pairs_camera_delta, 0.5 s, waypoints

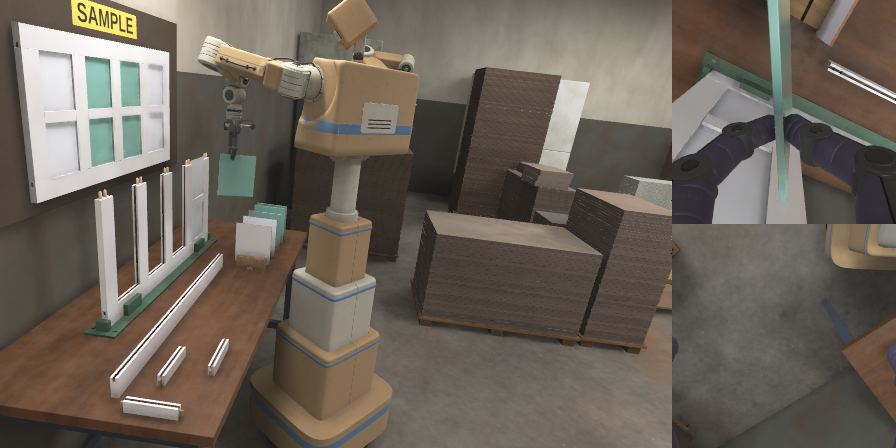R 288 -441 2018, -11 95 30, -70 14 -70, 126, tips 0 -74 146, 0 74 147. L -415 -271 1697, -11 95 31, 42 32 -85, 0, tips 0 6 145, 0 -9 146. Base. Camera 1453, 11 -95 -30

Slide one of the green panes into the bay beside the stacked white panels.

R: position x=+0 y=+1 z=+5 rotation rx=-0.1 ry=-0.1 rz=+0.0 | L: position x=+1 y=-1 z=+4 rotation rx=-0.4 ry=+0.6 rz=+0.2 thumb thumb_x=+0 thumb_y=-29 thumb_z=-20 index index_x=+0 index_y=+42 index_z=-33 | base forward=-29 left=+30 turn_left=+4.4
